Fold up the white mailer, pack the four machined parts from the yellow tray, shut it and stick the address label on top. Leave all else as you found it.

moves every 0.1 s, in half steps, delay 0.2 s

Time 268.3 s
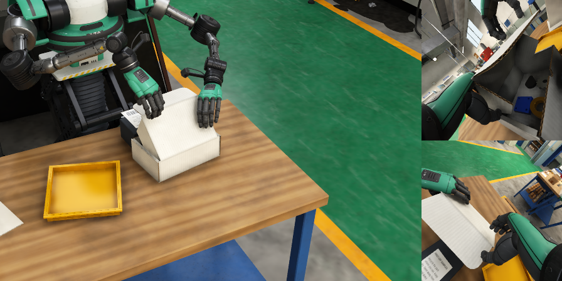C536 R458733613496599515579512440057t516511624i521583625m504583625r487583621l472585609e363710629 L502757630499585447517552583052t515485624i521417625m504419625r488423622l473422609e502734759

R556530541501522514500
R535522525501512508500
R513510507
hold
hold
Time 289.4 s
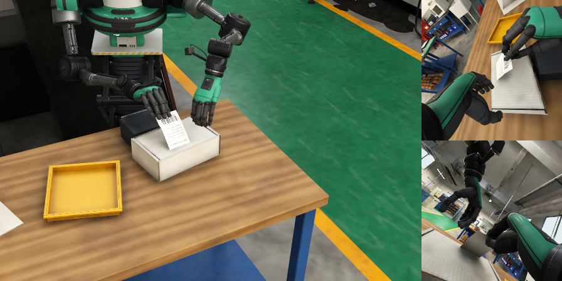C536 R470748624549550429531413461000t515540624i522552626m504552625r488549621l472549609e378760724 L501748628506599513545486588057t515490624i521418625m504417625r488417622l473415609e527716722

R495522509e493508511 L500500500
R493522509e495510513 L479502490495502494500
R493522507e499510514 L451508475492504485500
R492522505e501508514 L436512464490504481500
R494522505e504508516 L434516464490502481500
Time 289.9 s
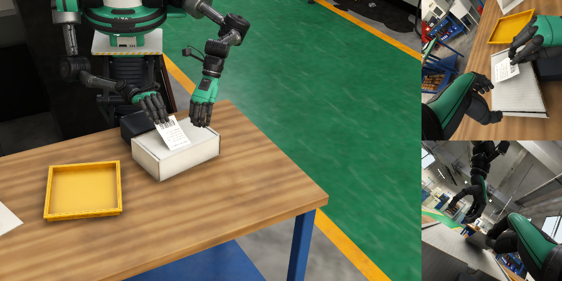C536 R468754627549550429531413461000t515540624i522552626m504552625r488549621l472549609e377762728 L498749626509599511545486588057t515490624i521418625m504417625r488417622l473415609e527716721

R498514504e503506510 L451532475492502485500
R500506504 L470550485493502491500
L487548493
L496530498
L500518500500500500500
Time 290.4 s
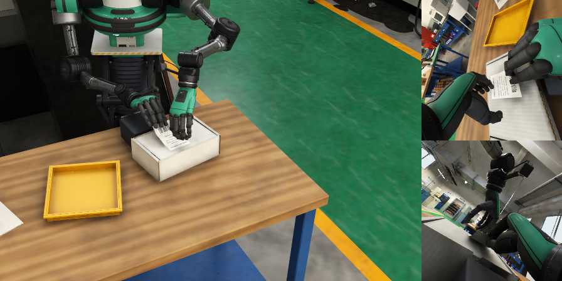C536 R467758627549550429531413461000t515540624i522552626m504552625r488548621l472549609e378764731 L486757619523597504545486588057t515490624i521418625m504417625r488417622l473415609e518718715

L500518500
L500516502
Li501497501
hold
Li502496501
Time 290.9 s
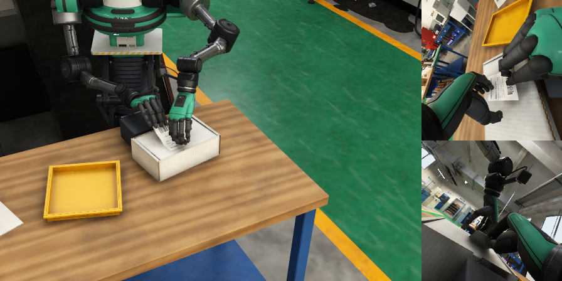C536 R467757628549550429531413461000t515540625i522552626m504552625r488548621l472549609e378764731 L485760618522597502545488588056t515490624i520420625m504417625r488417622l473415609e518720715

Li502495501
L502514502
L502510502i502494501
hold
hold
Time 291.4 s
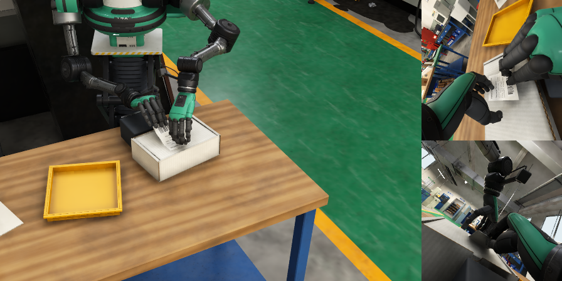C536 R467757628549550429531413461000t515540625i522552626m504552625r488548621l472549609e378764731 L485760618522598502545488589056t515490624i521419625m504417625r488417622l473415609e518720715

Rt501505498i499496498m500498498 Li501493500
Rt500502499i499498499m500499499
Rt500499500i500501500m500501500
Rr500501500l500501500 Li501492500
Rt500498500i501502500m500502500r500503500l500503500
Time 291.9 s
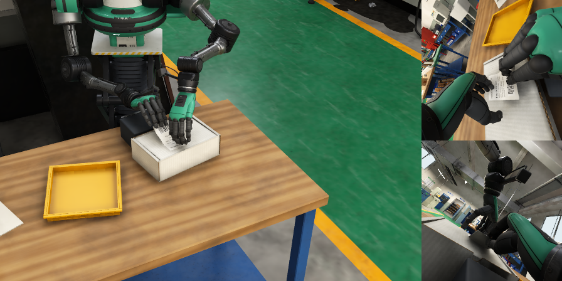C536 R467757628549550429531413461000t515540624i521552626m504552624r488548621l472549609e378764731 L485760619522597502545488588056t515490624i521419625m504417625r488417622l473415609e518720715

Rt500498500i500503500m500503500r500504500l500504500
Rt500496500i500506500m500505500r500506500l500505500 Li501492500
Rt500490500i500512500m500510501r500508499l499513500
Rt500488499i499510500m500509501r500513500l500513500
Rt500489499l500509500 Li501491500
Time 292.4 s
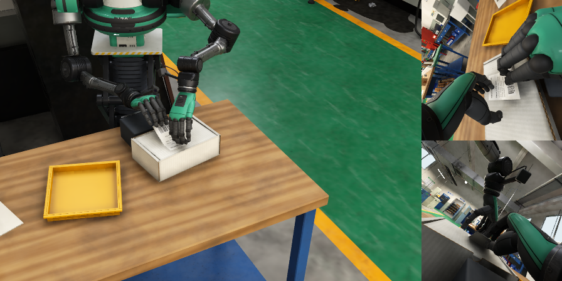C536 R467757628549550429531413461006t515535625i522557626m504556624r488554621l472554609e378764731 L485760619522597502545488588057t515490624i521418625m504417625r488417622l473415609e518720715

Rl501505500
Rt499497499m500501500
Rt499499499
Rt499501500 Li501490500
Rt499502500
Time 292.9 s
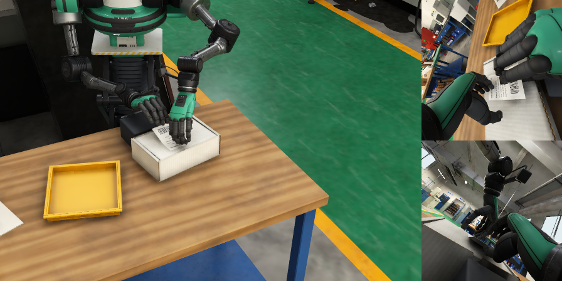C536 R467757628549550429531413461026t516523624i521565626m504564625r488565621l473566609e378764731 L485760619522597502545488588057t515490624i521418625m504417625r488417622l473415609e518720715

Rt499503500
Rt499503500 Li501490500
R496500500t499503500
R492502505t499503500 Li501489500
R491504509t500503500e482504502
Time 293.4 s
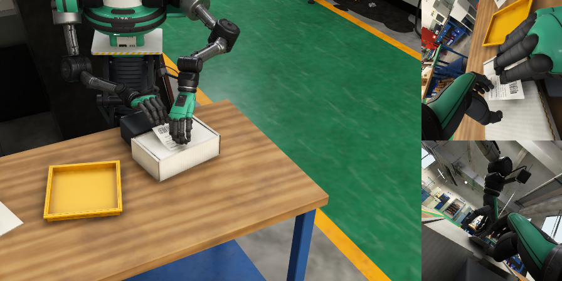C536 R467757628549550429531413461024t515526624i521565626m504565625r488565621l473567609e378764731 L485760619522597502545488588057t515490624i521418625m504417625r488417622l473415609e518720715

R491504509e480502502
R493504509e484504504
R493504509e486504505
R493506509e487506507
R491502507e486504505
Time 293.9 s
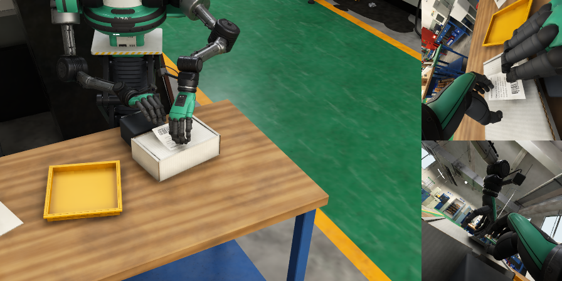C536 R465758631549550429531413461021t515529624i521565626m504565625r488565621l473567609e374765732 L485760619522597502545488588058t515490624i521416626m504417625r488417622l473415609e518720715

R466500501502502500500e464502500 Li501491500
R439490496504506500500e437496492
R426484503508516501500 L500510500i501492500
R428480521513524505500 L498508498
R431478533517528504500 L491506495507496505500
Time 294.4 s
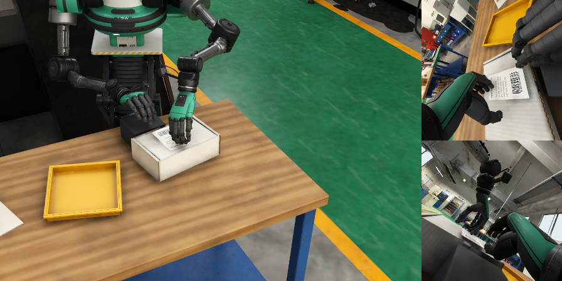C536 R455757632546551428529414458021t515529624i521565626m504565625r488565621l473567609e365766732 L485760619522597502545488588058t515490624i521416626m504417625r488417622l473415609e518720715

R434478539517528504500 L481506490512492515500
R434478539517530506500 L475504486514490521500i501495499
R434478539517532506500 L471504487512490521500i501496499
R434478539517532506500 L479508492508494515500i501498499
R436476539517530506500 L492512497i501500500
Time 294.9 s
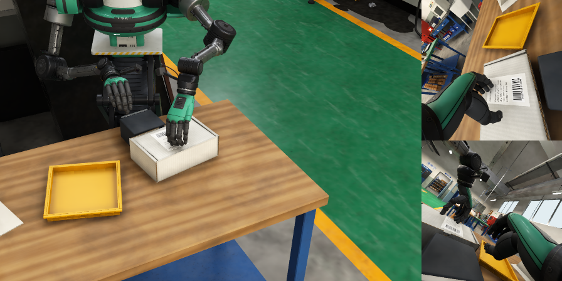C536 R436751642525563427519422440021t515529624i521565626m504565625r488565621l473567609e352766737 L481760617510599510541487590060t515490624i521412625m504417625r488417622l473415609e514719712

R456482526512520503500 L500508500i501501500
R483494510506510501500 L500502502i501501500
L486500518504492500500i500502500
L469500535502480500500i500503501
L460500546502474500500i499503500
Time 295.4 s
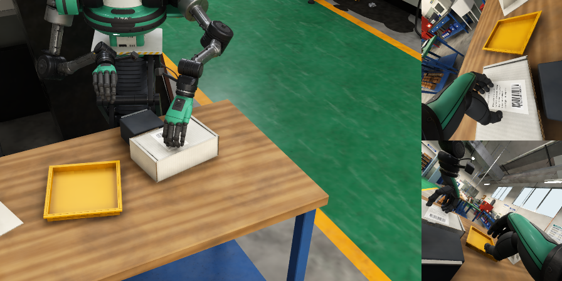C536 R424747649510571430510430430021t515529624i521565626m504565625r488565621l473567609e352768741 L479760616505599512540487591059t515490624i522413625m504417625r488417622l473415609e511720711

L459500548502474500500i499503500m500499500e522506516
L456500547500474500500
L458500544500474500500
L473506531502482500500
L489510513
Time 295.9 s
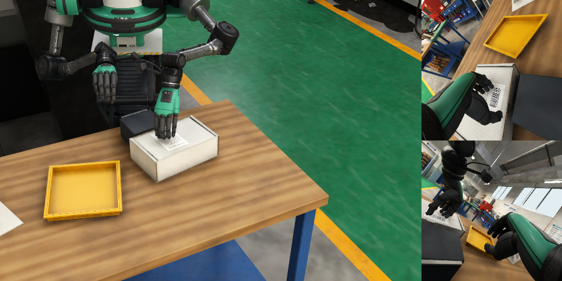C536 R424747648510571430510430430021t515529624i521565626m504565625r488565621l473567609e352768741 L469760627503599513520487597058t515490624i521417625m504417625r488417622l473415609e517722715

L498506502
L500498502
L511496511m500501501
L524498520
L533498527
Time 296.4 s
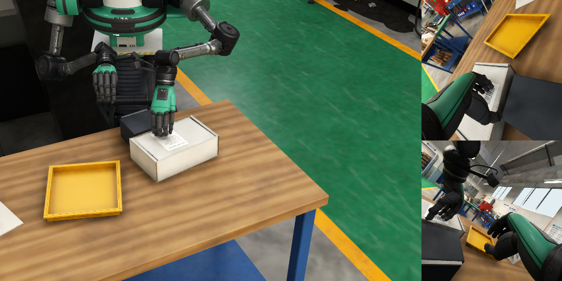C536 R424747648510571430510430430021t515529624i521565626m504565625r488565621l473567609e352768741 L465761631502599514512486598058t515490624i521417625m504416625r488417622l473415609e518723716

L533498529
L522504520
R498500500 L509512507
L500506500
L500498500m500499500
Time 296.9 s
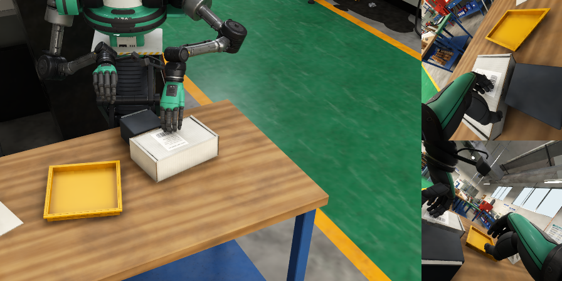C536 R424747649510571430510430430021t515529624i521565626m504565625r488565621l473567609e352768741 L472761637501599513512487598057t515490624i521417625m504417625r488417622l473415609e525724722

L506496483502506500500
L512498463500512500500
L515498452500516500500
L515498452500516500500
R500500500 L511504467500510500500
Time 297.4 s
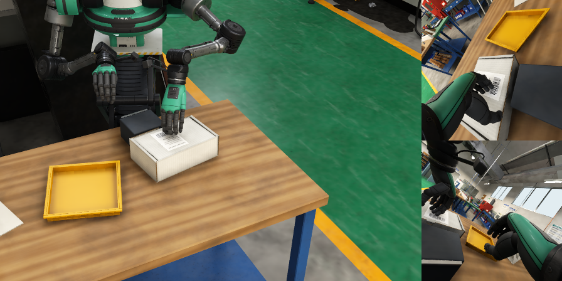C536 R424747648510571430510430430021t515529624i521565626m504565625r488565621l473567609e352768741 L474760632503599514518486597057t515490624i521417625m504417625r488417622l473415609e523723720

L505510487
L502506500
L502500502i500498501
L516498494500502500500
L535498484500506500500
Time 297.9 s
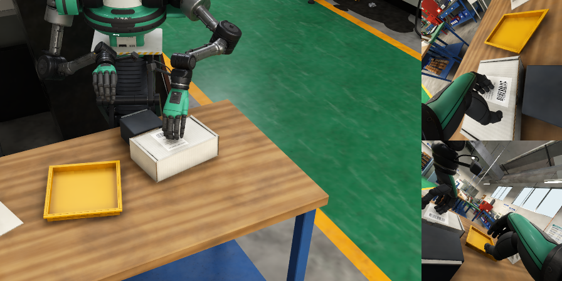C536 R424747649510571430510429430021t515529624i521565626m504565625r488565621l473567609e352768741 L476760627503599513524486596057t515490624i521418625m504418625r488417622l473415609e520722717

L544498482500508500500
L544500482500510500500e502486496
L529506487
L512512495
L502514500
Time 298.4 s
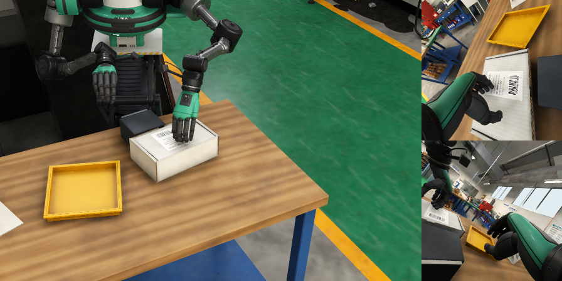C536 R424747648510571430510429430021t515529624i521565626m504565625r488565621l473567609e352768741 L485760622504599513530487594058t515490624i521417626m504417625r488417622l473415609e520721717

L502514500502500498500
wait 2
Li500497499
hold
R502500498
R504500496 Li500497500m500499501
Lm500498502
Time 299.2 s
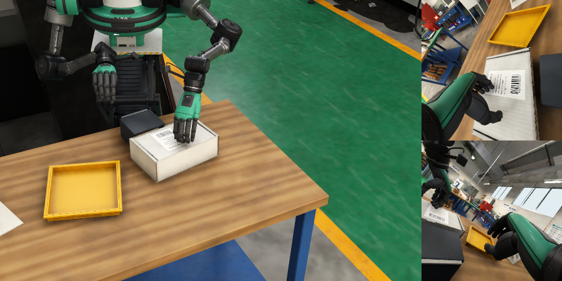C536 R424747649510571430510429430021t515529624i521565626m504565625r488565621l473567609e352768741 L485760622504599512531488594057t515490624i521418625m504418624r488417622l473415609e520721717

Li499497501
hold
hold
L503470506
L501430514
R500498498 L498418540498502502500i500501500
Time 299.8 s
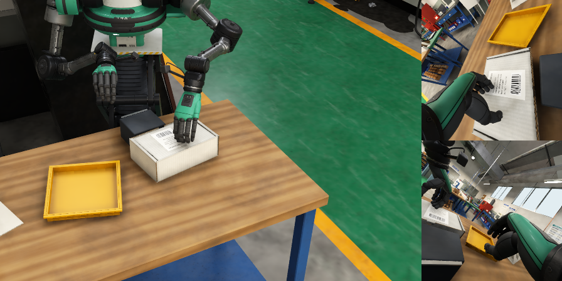C536 R424747648510571430510429430021t515529624i521565626m504565625r488565621l473567609e353768741 L485760622504599511531488594057t515490624i521417625m504418625r488417622l473415609e520720717

L497438573494504503500m500501499
L498462597492504503500
L496476605492504503500
L496484605494504505500e562490580
L496486605494504505500e559480587
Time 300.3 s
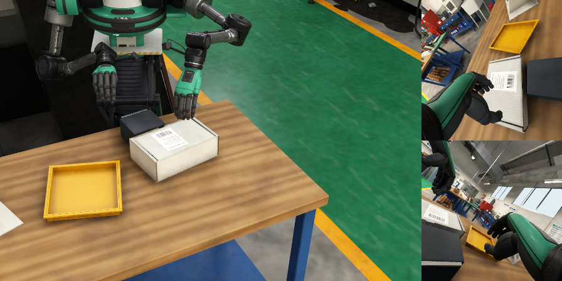C536 R424747648510571430510430430021t515529624i521565626m504565625r488565621l473567609e353768741 L485745636503600508533491594058t515490624i520416626m504417626r488417622l473415609e531717726

L497486607492506505500
L494486601494506505500
L496490563
L498498522
hold
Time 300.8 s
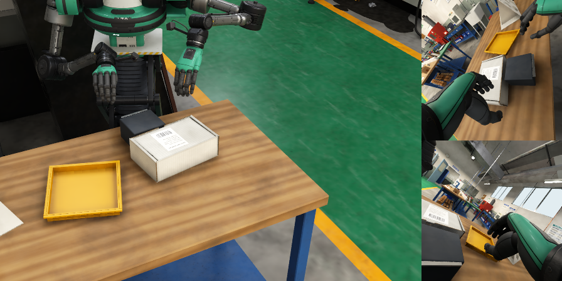C536 R424747648510571430510430430021t515529624i521565626m504565625r488565621l473567609e353768741 L484741661501600500537499593058t515490624i521416626m504417625r488417622l473415609e546712749

L498502498500500500500
hold
L500498502
hold
hold
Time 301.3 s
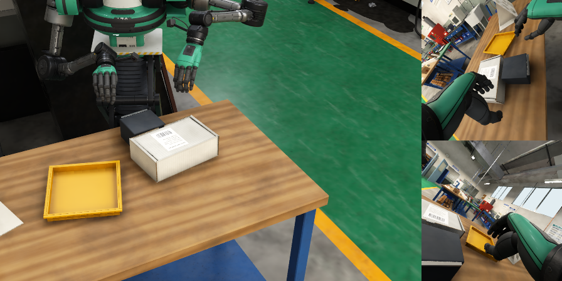C536 R424747648510571430510430430021t515529624i521565626m504565625r488565621l473567609e353768741 L484741666500600500537500593058t515490624i521416626m504417625r488417622l473415609e547711751

R500500500
L500498498
hold
hold
hold
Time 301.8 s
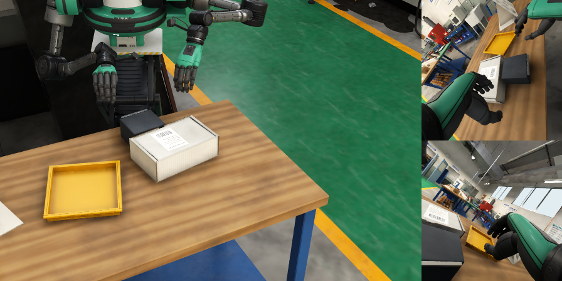C536 R424747648510571430510430430021t515529624i521565626m504565625r488565621l473567609e353768741 L484740666500600500537500593058t515490624i521416626m504417625r488417622l473415609e547711751

Rt500494501i500505500m500506500r500506500l500506500 Lt500506500i500495500m500494500r500494500l500497500
Rt500488501i500511500m500512500r500511500l500511500 Lt500511500i500489500m500489500r500489500l500492498
Rt500483500i500516499m500516500r500513500l500513500 Lt500516500i500485500m500484500r500485500l500489496
Rt500482500i500518500m500518500r500515501l500518499 Lt500513500i500487500m500487500r500487500l500488495
Rt500484500i500516500m500515500r500516500 Ll500492497
Ri500510500m500510500 Ll499495498
hold
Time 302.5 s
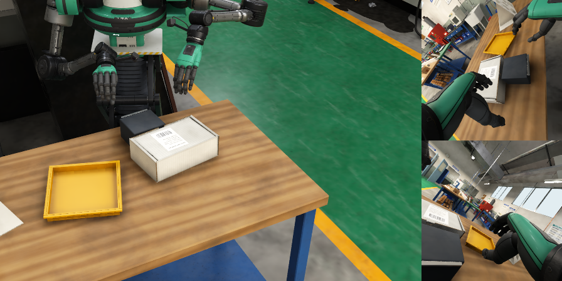C536 R424747648510571430510430430052t515513625i521581626m504581625r488579622l473582610e353768741 L484740666500600500537500593088t515505624i521401626m504402626r488402622l473404606e546711751

Rl500502500
hold
Rl500502500
hold
Rl500501500
hold
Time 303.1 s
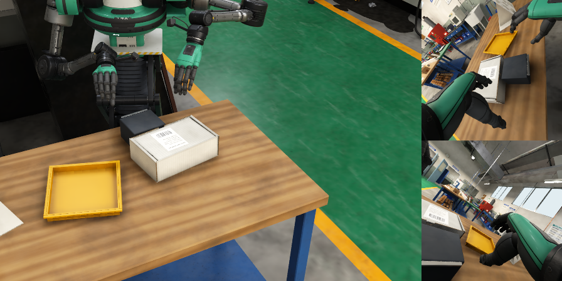C536 R424747648510571430510430430073t514503625i521591626m504591625r488591621l473592608e353768741 L484740666500600500537500593094t515507624i521399626m504399625r488398622l472399604e546711751

hold
hold
R498500502
hold
hold
hold
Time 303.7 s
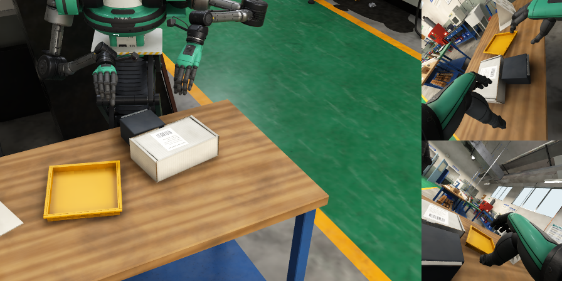C536 R424747648510571430510430430073t514503625i521591626m504591625r488591621l473593608e353768741 L484740666500600500537500593094t515507624i521399626m504399625r488398622l472399604e546711751

hold
hold
R500498502
hold
hold
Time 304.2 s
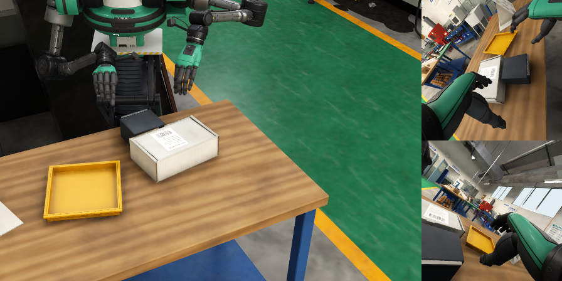C536 R424747648510571430510430430073t514503625i521591626m504591625r488591621l473593608e352768741 L484740666500600500537500593094t515507624i521399626m504399625r488398622l472399604e546711751

R500500500
hold
hold
hold
hold
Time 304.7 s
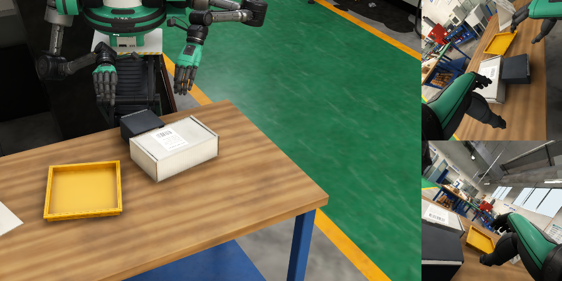C536 R424747648510571430510430430073t514503625i521591626m504591625r488591621l473593608e352768741 L484740666500600500537500593094t515507624i521399626m504399625r488398622l472399604e546711751

done
